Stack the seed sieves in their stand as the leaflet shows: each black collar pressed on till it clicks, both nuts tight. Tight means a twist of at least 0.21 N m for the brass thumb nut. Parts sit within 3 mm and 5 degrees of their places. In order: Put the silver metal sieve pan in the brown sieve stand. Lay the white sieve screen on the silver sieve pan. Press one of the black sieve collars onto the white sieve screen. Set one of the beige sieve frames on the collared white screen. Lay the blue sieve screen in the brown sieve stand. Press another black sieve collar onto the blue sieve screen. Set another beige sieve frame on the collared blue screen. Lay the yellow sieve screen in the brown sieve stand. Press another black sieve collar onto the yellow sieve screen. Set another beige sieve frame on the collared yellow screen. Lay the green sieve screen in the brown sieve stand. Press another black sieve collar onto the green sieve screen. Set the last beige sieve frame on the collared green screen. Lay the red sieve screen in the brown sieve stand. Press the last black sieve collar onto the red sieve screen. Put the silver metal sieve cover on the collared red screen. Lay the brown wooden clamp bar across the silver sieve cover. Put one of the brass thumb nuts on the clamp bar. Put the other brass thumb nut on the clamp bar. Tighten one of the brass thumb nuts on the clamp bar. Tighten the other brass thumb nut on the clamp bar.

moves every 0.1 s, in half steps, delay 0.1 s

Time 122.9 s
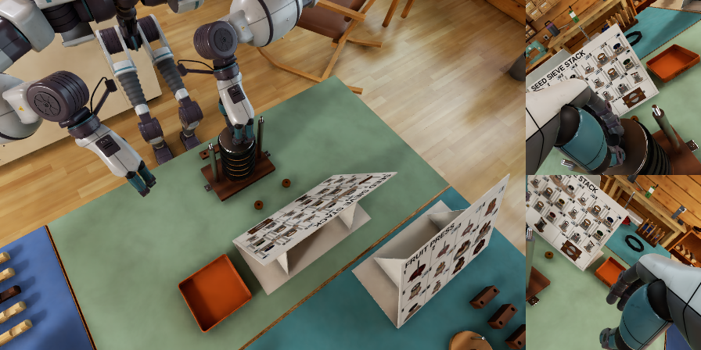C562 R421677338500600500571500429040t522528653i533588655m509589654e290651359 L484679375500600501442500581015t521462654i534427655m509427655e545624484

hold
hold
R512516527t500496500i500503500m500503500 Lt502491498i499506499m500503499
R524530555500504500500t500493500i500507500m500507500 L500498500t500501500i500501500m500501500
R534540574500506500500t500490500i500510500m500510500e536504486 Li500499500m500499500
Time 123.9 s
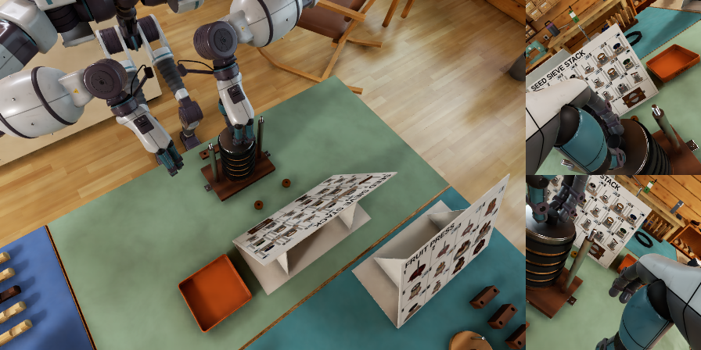C562 R434692367500600500565500424081t521508653i534609655m509609654e307657352 L484679375500600501442500581022t521466654i535424655m509423655e545624484

R539546586500506500500t500489500i500511500m500511500e584516481 L500470500t500503500i499494500m500495500
R539546586500508500500t500489500i500511500m500511500e590524482 L505450503t500504500i500494500m500494500
R537546585500508500500t500489500i500507501m500511500e597528486 L527454517500504500500t500507500i500492500m500491500
R538546583500506500500t500491499i500508500m500509500e605530492 L555470533t500507500i500492500m500491500
R544546584501506503500e610534495 L576486549499506502500
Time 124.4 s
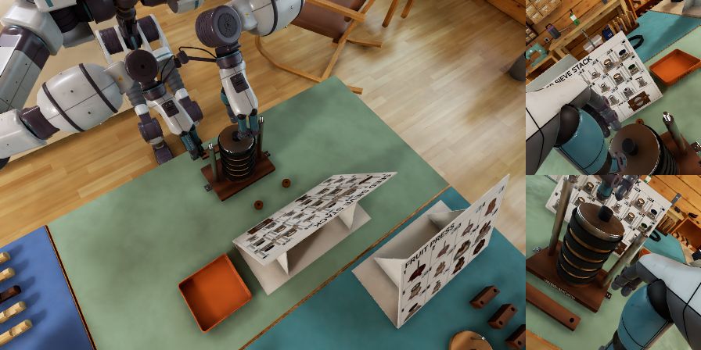C562 R443704387501600500560500420112t521492653i534624655m509624655e326662348 L488670377500600501443500582037t521472653i534414655m509414654e545621487

R547546584501508503500i500503499e618536502 L587494558499508502500t500502500
R554546576500508500500e619514505 L588500563500508500500
R556548564500506500500e611494507 L584504563500508500500
R554540542e586498509 L580506566500506500500
R546528521500502500500 L581510568500506500500
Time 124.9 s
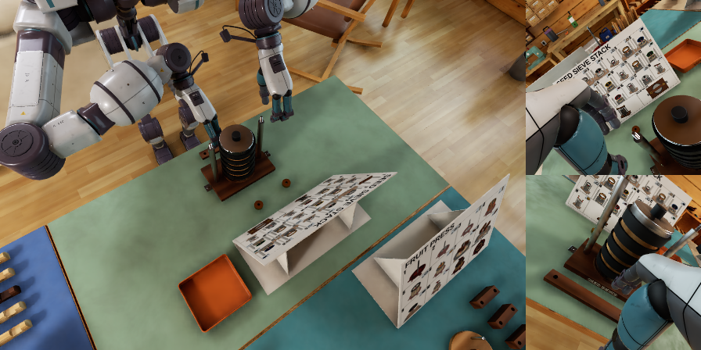C562 R457717407500600500554500416119t521488652i534625655m509628655e357667349 L511669394500600500449500586044t521475653i534410655m509410654e551628515

R527516506 L578514569500508500500
L577514571500508500500e492532608
R500500500 L575516572500508500500
L571516570500508500500
L562518558
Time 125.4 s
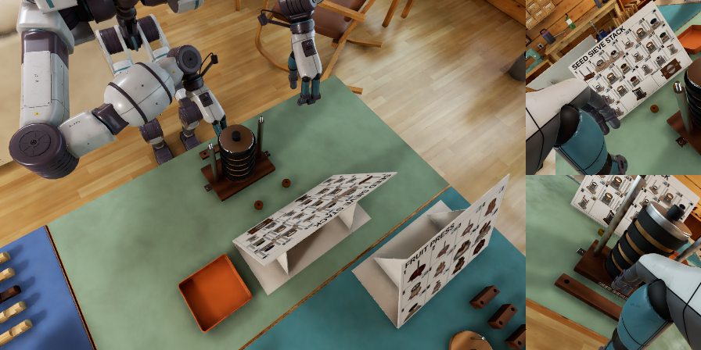C562 R462719409500600500554500416119t521488652i534625655m509628655e365669350 L532673413500600500456500590044t521475653i534410655m509410654e550638544

L549514543
L527508522
hold
hold
hold
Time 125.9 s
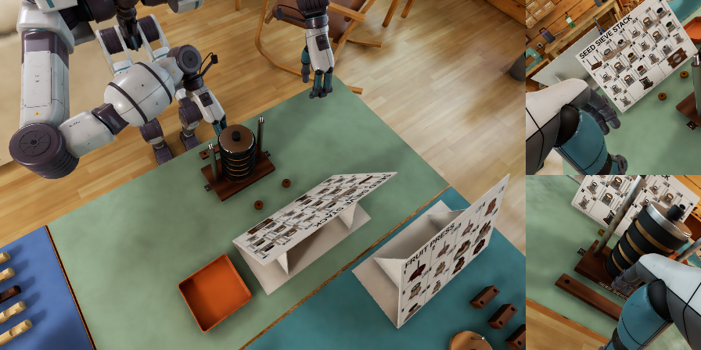C562 R462720409500600500554500416119t521488652i534625655m509628655e365669350 L541676421500600500457500590044t521475653i534410655m509410654e548643557

R499516502
R498530503
R497536501500498500500 L500500500
R500534500 L500500500500502500500
R500524500
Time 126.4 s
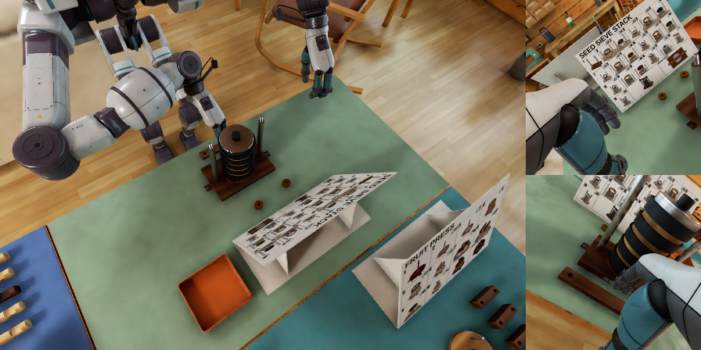C562 R462726409500600500554500416119t521488652i534625655m509628655e364672351 L541676421500600500457500590044t521475653i534410655m509410654e548643557

R499512502e500500500
R496504507
R493500512
R487500520
R483500527
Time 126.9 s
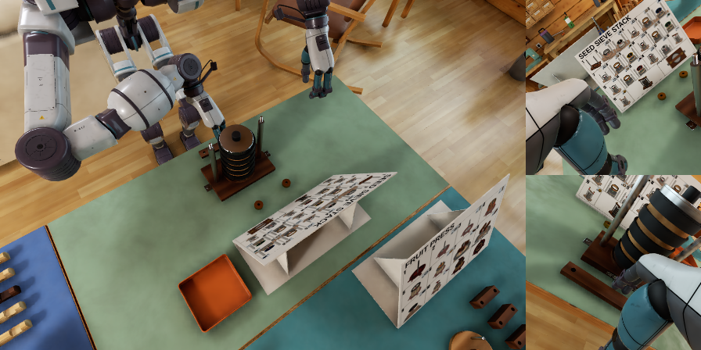C562 R460728411500600500554500416119t521488652i534625655m509628655e365674351 L541676421500600500457500590044t521475653i534410655m509410654e548643557

R483500527i500503499e512490500
R487498520i500504499e514476499
R495492509e511470497
R500488500t500504501i500500499m500499500e506468497
R504490493t500508501i500495500m500495500e500474496
